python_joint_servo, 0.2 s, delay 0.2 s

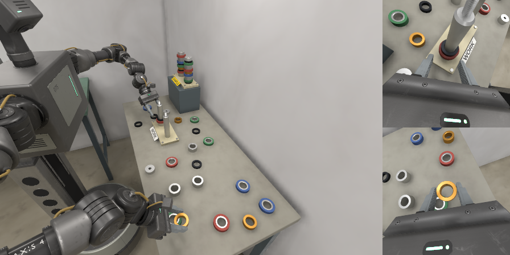R joints 78 86 -96 126 -33 -34 -70, 494 -465 80, 71 2 -71, 3 -100 0, 47. L joints 78 60 -95 129 -35 -15 -95, 470 186 76, 36 -61 -71, -86 -51 0, 61. Torso joints 697. Base. Camera 456 -729 667, 19 76 -62, 97 -23 1
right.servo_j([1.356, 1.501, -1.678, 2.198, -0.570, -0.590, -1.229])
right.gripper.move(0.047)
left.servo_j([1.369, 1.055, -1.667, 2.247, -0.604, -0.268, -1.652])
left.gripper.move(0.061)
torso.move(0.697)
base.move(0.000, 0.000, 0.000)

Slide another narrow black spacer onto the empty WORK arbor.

right.servo_j([1.603, 1.255, -1.761, 2.358, -0.902, -0.724, -0.820])
right.gripper.move(0.037)
left.servo_j([1.327, 1.184, -1.676, 2.276, -0.555, -0.268, -1.705])
left.gripper.move(0.072)
